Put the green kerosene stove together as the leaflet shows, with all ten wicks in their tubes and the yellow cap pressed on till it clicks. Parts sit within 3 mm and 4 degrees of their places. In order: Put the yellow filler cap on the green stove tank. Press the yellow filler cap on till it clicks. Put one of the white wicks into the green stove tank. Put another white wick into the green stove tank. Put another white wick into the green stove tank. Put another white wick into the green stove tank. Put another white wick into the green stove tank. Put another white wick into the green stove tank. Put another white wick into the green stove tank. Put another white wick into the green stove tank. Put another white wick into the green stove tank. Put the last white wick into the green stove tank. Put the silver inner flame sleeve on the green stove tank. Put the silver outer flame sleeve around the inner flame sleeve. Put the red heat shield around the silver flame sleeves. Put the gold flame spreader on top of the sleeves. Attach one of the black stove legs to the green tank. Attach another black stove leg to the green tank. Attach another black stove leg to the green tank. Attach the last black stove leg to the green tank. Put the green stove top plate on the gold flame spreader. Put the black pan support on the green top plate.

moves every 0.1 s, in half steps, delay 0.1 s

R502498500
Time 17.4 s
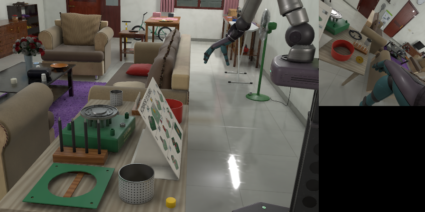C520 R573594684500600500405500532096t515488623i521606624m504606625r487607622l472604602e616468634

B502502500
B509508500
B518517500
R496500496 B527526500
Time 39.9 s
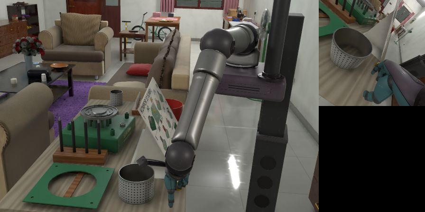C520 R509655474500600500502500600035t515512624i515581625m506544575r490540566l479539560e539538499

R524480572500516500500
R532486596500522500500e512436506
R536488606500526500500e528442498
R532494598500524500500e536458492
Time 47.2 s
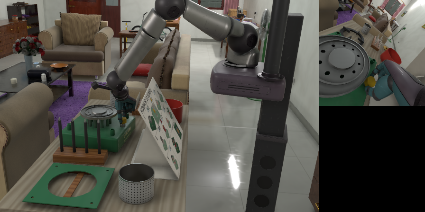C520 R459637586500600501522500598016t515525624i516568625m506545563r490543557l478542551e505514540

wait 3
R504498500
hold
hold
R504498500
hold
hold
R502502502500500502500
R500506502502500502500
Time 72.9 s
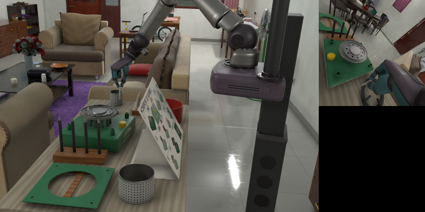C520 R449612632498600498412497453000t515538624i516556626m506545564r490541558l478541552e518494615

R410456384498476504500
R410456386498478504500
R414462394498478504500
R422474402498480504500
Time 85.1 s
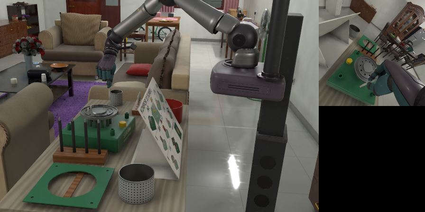C520 R438607613500600496477496403000t515537624i516554626m507544565r490542557l478541552e505508609

R436460368498470502500
R440466374498472502500
R446476384496474502500
R458508408496480500500
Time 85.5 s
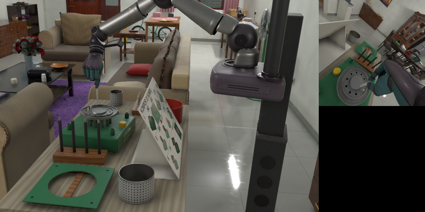C520 R429603596500600495491495401000t515537624i516554626m507544565r490542557l478541552e502509602

R470538432498486500500
R482556462498492500500
R492554480
R498538494
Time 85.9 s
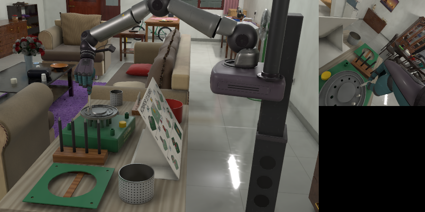C520 R424609585501600494499494400000t515537624i516554626m507544565r490542557l478541552e496519596

hold
R504506500500500502500
hold
hold
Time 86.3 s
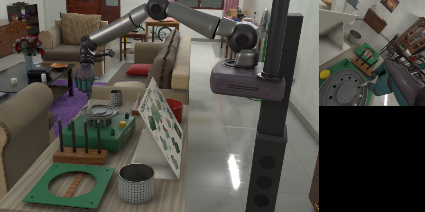C520 R424611584500600494499494400000t515537624i516554626m507544565r490542557l478541552e496521596

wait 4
R504498504
hold
hold
R504502504502500500500t502508498
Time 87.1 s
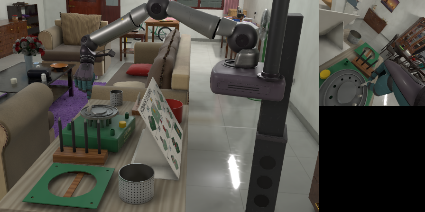C520 R424611584500600494499494400000t515537624i516554626m507544565r490542557l478541552e496520596

R504506502506500500500
R504510502
R502512500506500500500
R502514502
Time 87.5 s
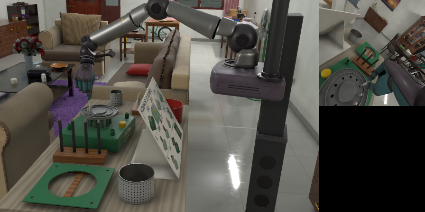C520 R424612585500600496499496400000t515537624i516554626m507544565r490542557l478541552e496520596

R502514502504500500500
R504510502502500500500
hold
hold
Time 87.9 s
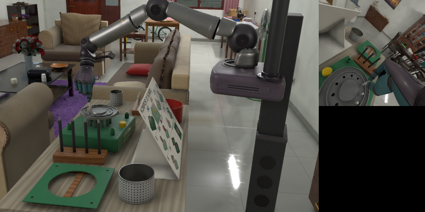C520 R424615585500600498499498400000t515537624i516554626m507544565r490542557l478541552e495521595

hold
hold
R502512500502500500500
R502526500504500498500
R502544500e490538504
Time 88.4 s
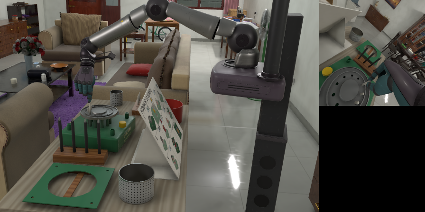C520 R424615585500600498499498400000t515537624i516554626m507544565r490542557l478541552e495521595

R502554500
R502554502
R502546502
R502530502
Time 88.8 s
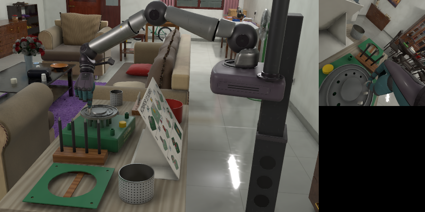C520 R424624585502600500499500400000t515537624i516554626m507544565r490542557l478541552e494528595

hold
hold
hold
hold
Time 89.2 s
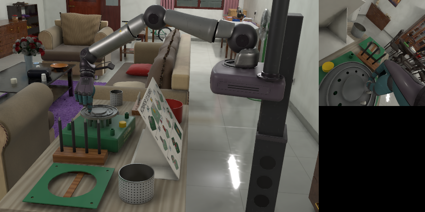C520 R424627585501600500499500400000t515537624i516554626m507544565r490542557l478541552e493530595

Rt500505499i501493498
Rt500502499i500497499
Rt500499500i500501500
Rt500497500i500503500
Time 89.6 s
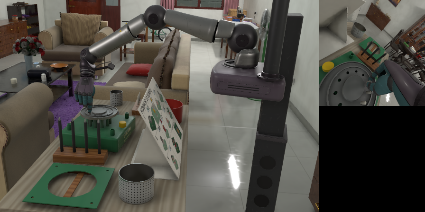C520 R424627585501600500499500400000t515537624i516555626m507544565r490542557l478541552e493530595

Rt500495500i499505500
Rt500491500i499511499m500499503r500499504l500499503
Rt500495500i499508499m500498504
Ri500504499m500498505
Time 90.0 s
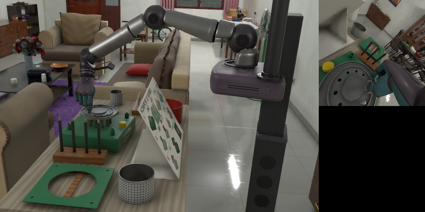C520 R424627585501600500499500400006t515532624i515560626m507544565r490542558l478541553e493530595

Rm500498504r500500502l500500502
Rm500500502r500500502
Rm500500502
Rr500500502l501500502
R504496500m499500502r500500502
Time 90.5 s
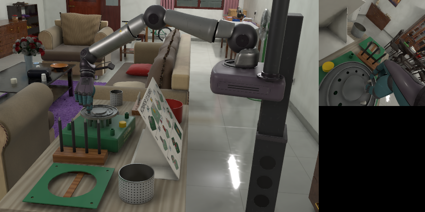C520 R424627585501600500499500400009t515529624i515564625m507542572r490541563l478540557e493530595

R504482502m499501502r500500502
R506466504r500500502l500500501
R516462520500502500500l500499501
R528468542500506500500m500501501r500499501
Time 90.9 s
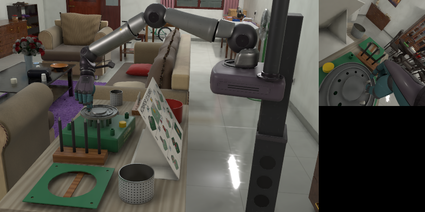C520 R424624585501600500499500400010t515529624i516565625m506543573r490541565l478540558e494528595

R548484574500512500500
R564498600500516500500l501500501e530458560
R576508618500518500500e534462568
R582514628500520500500e536472576
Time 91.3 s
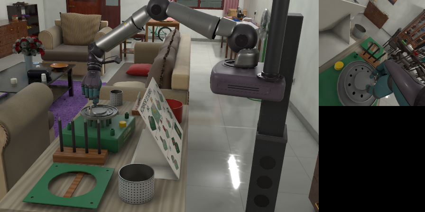C520 R431622596501600500493500400010t515529624i516565625m506543574r490540566l479539559e496521600

R586516632500520500500
R586516632500520500500
R586516632500520500500
R586516632500520500500
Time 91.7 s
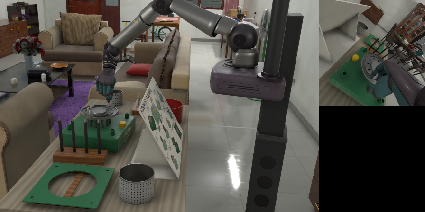C520 R444625619501600499481500402010t515529624i516565625m506543574r490540566l479539560e504516614

R586516632502522500500e542500572
R586516632502522502500
R586516632502522502500
R586518632500520500500
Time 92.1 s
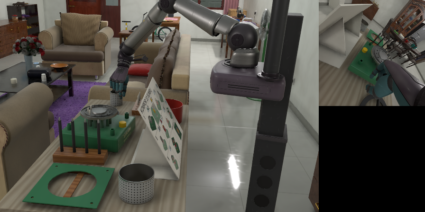C520 R455627637501600500471500404010t515529624i516565625m506543574r490540566l479539560e508516622

R586518632500520500500
R584518630500520500500e548532566
R584516628502520500500e552534568
R580516624502520500500
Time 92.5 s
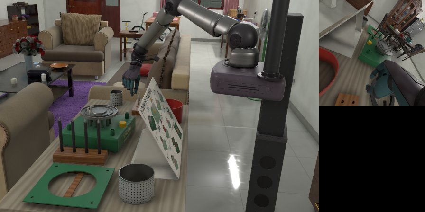C520 R468630658500600500461500408010t515529624i516565625m506543574r490540566l479539560e515519633

R570526606502516500500
R556534584500514500500
R536544552
R520546528
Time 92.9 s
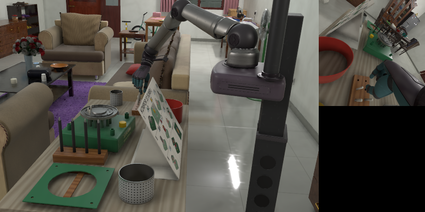C520 R478634674500600500453500412010t515529624i516565625m506543574r490540566l479539560e522526642

R510534510
R504520502
hold
hold
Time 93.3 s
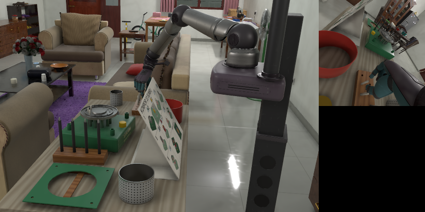C520 R479639677500600500452500412010t515529624i516565625m506543574r490540566l479539560e523532644

hold
hold
hold
R502498496
R500498494
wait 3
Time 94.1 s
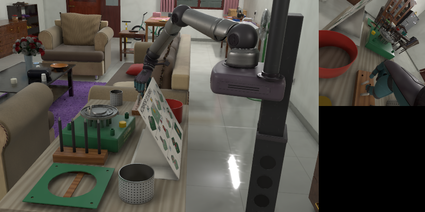C520 R479640677500600500452500412010t515529624i516565625m506543574r490540566l479539560e523532644

hold
R500506496t500505500i500496500
R498514492
R498522492t500505500i500496500
R498524494t500504500i500496500
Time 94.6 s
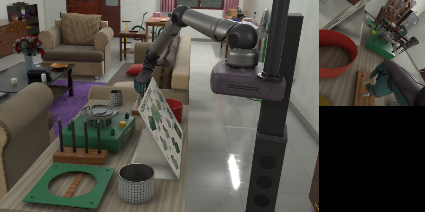C520 R479641676500600500452500412004t515533624i516561625m506543574r490540566l479539560e523533644

R500518496t499504500i500496500
Rt500504500i501496500
Rt500505500i501495500
Rt500503500i500497500
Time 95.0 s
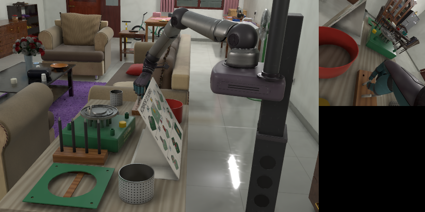C520 R478644676500600500452500412000t515537625i516557626m506543574r490540566l479539560e522535644

Rt500504498i500496498r500500499l500500499
Rt501507497i501493497m500500497r500500497l500500497
hold
Rt501508498i501493498m500500497r500500497l501500497
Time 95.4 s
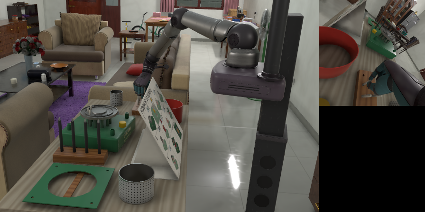C520 R478644676500600500452500412000t515538624i516556625m506544573r490540564l479539558e522535644

R502496498m500500497r500500497l501501498
R502482498m500500497l501501498
R502464498m500500497r500500497l500500498
R500442496
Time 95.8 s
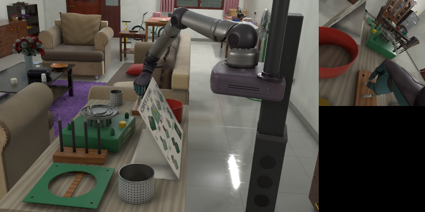C520 R478642676500600500452500412000t515539624i516556625m506544569r490540561l479540555e522533644

R496426492m500500497r500501498l500500498e506440490
R482412472500500502500
R466406450
R448414422498498502500m500501498r500501499l500501499
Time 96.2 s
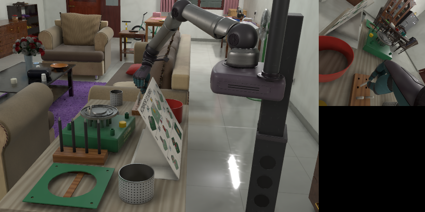C520 R477632674500600500452500412000t515539624i516556625m506544566r490541559l479540553e523526643

R434428402
R424444388498496500500
R420456384498496500500r500501499e468454440
R418462382496496502500
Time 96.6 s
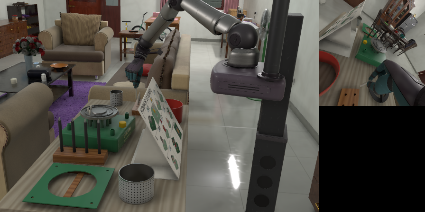C520 R467621659499600499453499412000t515539624i516556625m506545565r490541558l478541552e519514634

R418464382496496502500
R418462380496496502500
R418464380496496502500
R418462380
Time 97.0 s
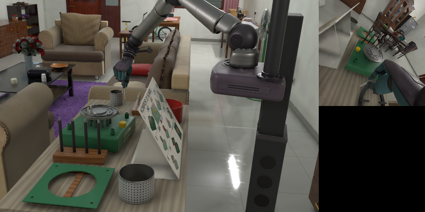C520 R454616641499600497455497411000t515539624i516556625m506545565r490542557l478541552e514508625

R418464380498496502500e472484444
R418464380498496502500
R418464382496496502500
R422466388
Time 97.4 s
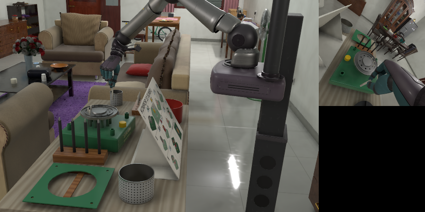C520 R442610622498600496457496410000t515539624i516556625m506545565r490542557l478541552e510505615

R426470394498498502500
R440486412498498504500
R454504432
R474524458498498502500
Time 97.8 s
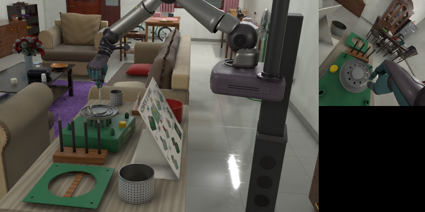C520 R430607605497600495458494409000t515539624i516556625m506545565r490542557l478541552e505506606

R486534478
R496528492
hold
hold
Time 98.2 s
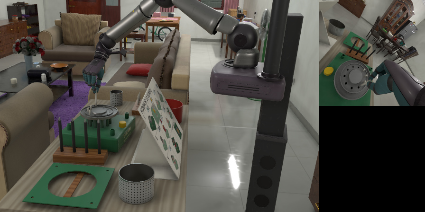C520 R428611602497600494459494409000t515539624i516556625m506545565r490542557l478541552e503509605

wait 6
R504500502
R504500504
hold
R504498502
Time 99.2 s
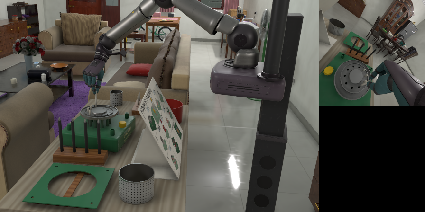C520 R428612602497600494459493409000t515539624i516556625m506545565r490542557l478541552e503509605

hold
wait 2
R502506502500500498500e498510508
R502512504500500496500
R502518506
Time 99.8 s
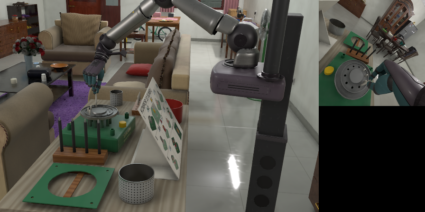C520 R428612603497600494459494409000t515539624i516556625m506545565r490542557l478541552e503509605

R502518506
hold
hold
hold
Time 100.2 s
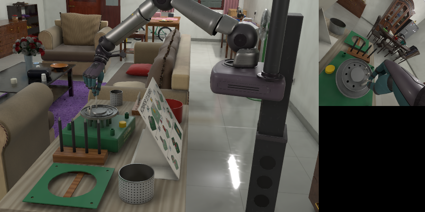C520 R428615603499600494458494409000t515539624i516556625m506545565r490542557l478541552e502512606

hold
hold
R502512500
R502526500
R504544500
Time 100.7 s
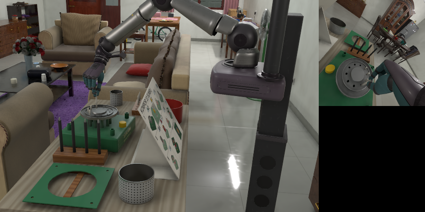C520 R428616603499600494458494409000t515539624i516556625m506545565r490542557l478541552e502512606

R502554500
R502554500
R502546500
R504530500
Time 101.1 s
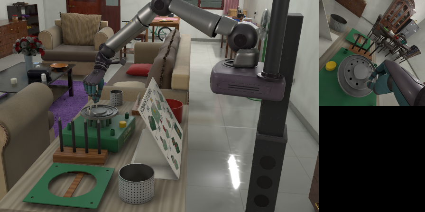C520 R428624603499600494458494409000t515539624i516556625m506545565r490542557l478541552e500517607

R504514500500500500500
hold
hold
hold
Rt500503499i501496499
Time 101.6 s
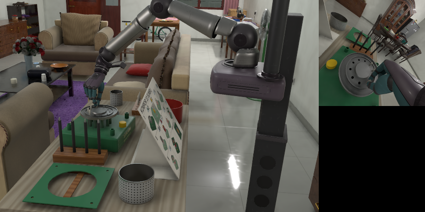C520 R428626603499600494458494409000t515539624i516556625m506545565r490542557l478541552e499520607

Rt500499500i500499500
Rt500498500i500502500
Rt500496500i499504500
Rt500492500i499509500m500500502r500500502l500500502
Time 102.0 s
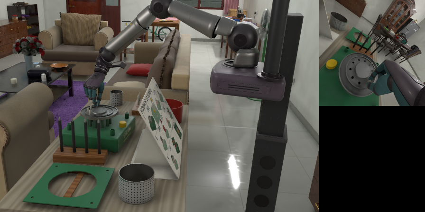C520 R428626603499600494458494409000t515536625i516558626m506545564r490542557l478541552e499520607

Ri499507500m500499505l500500503
Rm500500504r500498506l500500503
Ri500501500m500499506r500499505l501498504
Rm500499504r500500503
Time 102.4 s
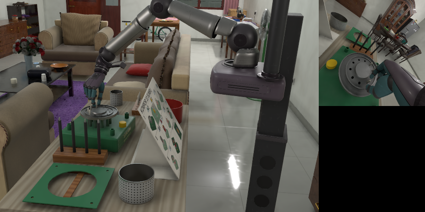C520 R428626603499600494458494409010t515529625i515565626m506544569r490541562l478541555e499520607

Rm500499504r500500502l500500502
Rm500500502r500500502l500500502
Rm500500502
R502490500
R502474500
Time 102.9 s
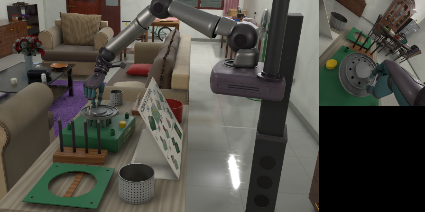C520 R428626603499600494458494409010t515529625i515565626m506543574r490541565l478539559e499520607

R508464510
R516464528500502500500
R530478554502506500500e520480528
R546496584502510500500
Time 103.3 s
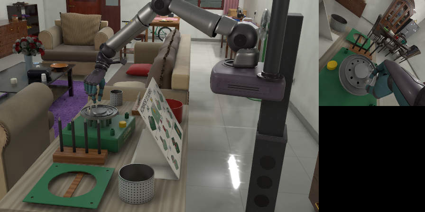C520 R429622605499600494458494409010t515529625i515565626m506543574r490541565l479539559e500517607

R558510608502512500500
R568518622502512498500
R572522630502512498500
R572524630502512498500e532518564
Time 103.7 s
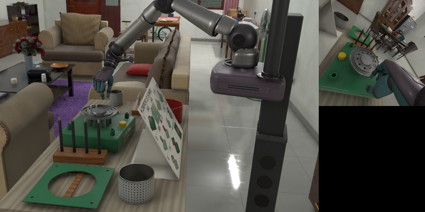C520 R437623621499600496453496412010t515529625i515565626m506543574r490541565l479539559e504515614

R572524632504514498500e534522568
R572524632504514500500
R574524632504514498500
R574524632502514498500
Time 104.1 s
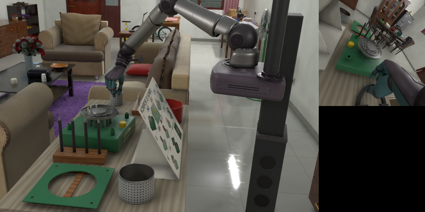C520 R447627642499600497446497416010t515529625i515565626m506543574r490541565l479539559e509518625

R572524632502514498500
R572526632502514500500
R572524630504512500500e542554562
R572524628504512500500e548558562
